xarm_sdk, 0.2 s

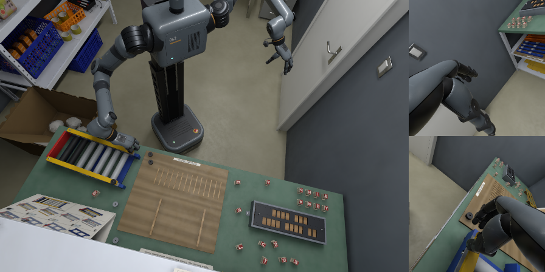R 329 -452 107, 0 0 -100, 71 71 0, 33, tips 18 22 123, 26 71 124, 6 72 124, -13 41 66. L 398 443 324, 0 0 -100, -90 -43 0, 96, tips 17 13 122, 29 -106 123, 6 -107 125, -18 -107 121. Base. Camera 856 -434 1178, -32 30 -90, 54 84 9
right.set_servo_cartesian([329.2, -452.5, 107.0, -180.0, 0.0, 135.0])
right.set_gripper_position(291)
right.move_thumb(17.6, 22.1, 123.3)
right.move_index(25.7, 71.2, 124.4)
right.move_middle(5.6, 71.7, 124.4)
right.move_ring(-13.1, 40.5, 66.3)
left.set_servo_cartesian([398.0, 443.2, 324.0, -179.9, -0.1, -64.4])
left.set_gripper_position(850)
left.move_thumb(16.9, 12.7, 122.0)
left.move_index(29.1, -106.0, 123.5)
left.move_middle(5.6, -106.9, 124.6)
left.move_ring(-18.0, -107.0, 121.0)
base.move(0.0, 0.0, 0.0)

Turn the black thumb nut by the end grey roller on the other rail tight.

right.set_servo_cartesian([326.5, -468.2, 107.0, -180.1, -0.2, 135.0])
right.set_gripper_position(284)
right.move_thumb(17.0, 22.5, 123.4)
right.move_index(25.7, 70.8, 124.5)
right.move_middle(5.6, 71.6, 125.0)
right.move_ring(-13.3, 40.7, 66.3)
left.set_servo_cartesian([398.4, 442.7, 324.0, -179.9, -0.1, -64.4])
base.move(0.1, 0.0, 0.0)
